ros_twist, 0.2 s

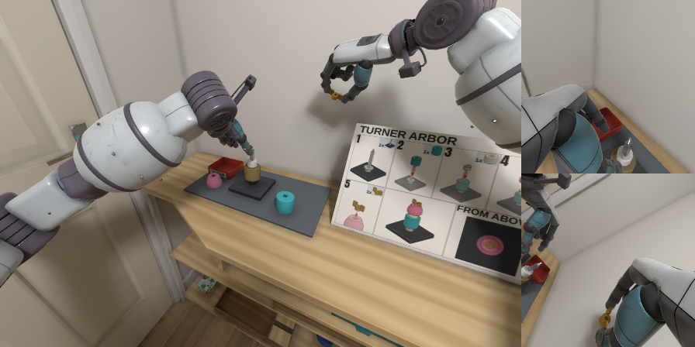R 885 -98 346, 60 9 -79, 38 84 39, 20, tips 22 30 153, 23 85 154, 9 56 78. L 834 168 188, 45 -38 -81, -63 -77 1, 32, tips 21 -22 153, 22 -93 155, 9 -54 93. Base. Head 9 30. Camera 267 14 432, 85 14 -50, 16 -99 0

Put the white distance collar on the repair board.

right_twist: {linear: {x: 0.000, y: 0.000, z: 0.000}, angular: {x: 0.00, y: 0.00, z: 0.00}}
right_gripper: {position: 0.005}
right_thumb: {thumb_x: 0.000, thumb_y: 0.000, thumb_z: 0.000}
right_index: {index_x: 0.000, index_y: 0.000, index_z: 0.000}
right_middle: {middle_x: 0.000, middle_y: 0.000, middle_z: 0.000}
left_twist: {linear: {x: 0.092, y: -0.036, z: -0.124}, angular: {x: 0.00, y: 0.00, z: 0.00}}
left_gripper: {position: 0.032}
left_thumb: {thumb_x: 0.000, thumb_y: 0.000, thumb_z: 0.000}
left_index: {index_x: 0.000, index_y: 0.000, index_z: 0.000}
left_middle: {middle_x: 0.000, middle_y: 0.000, middle_z: 0.000}
cmd_vel: {linear: {x: 0.000, y: 0.000}, angular: {z: 0.00}}
head: {pan: 0.00, tilt: 0.00}
